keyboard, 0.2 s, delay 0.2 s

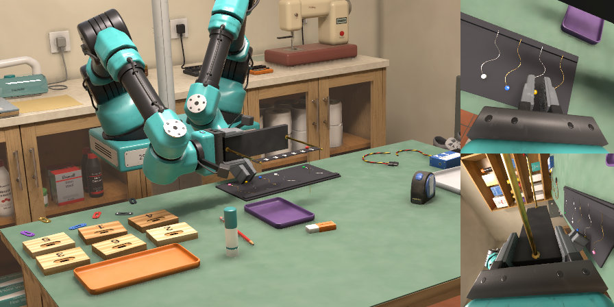R -11 470 1719, 85 1 53, -1 100 0, 60. L 12 574 1824, 51 65 -55, -73 0 -68, 13. Camera 1401, -1 27 96, 100 5 0

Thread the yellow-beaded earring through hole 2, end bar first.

R> x10 L> r4 x6
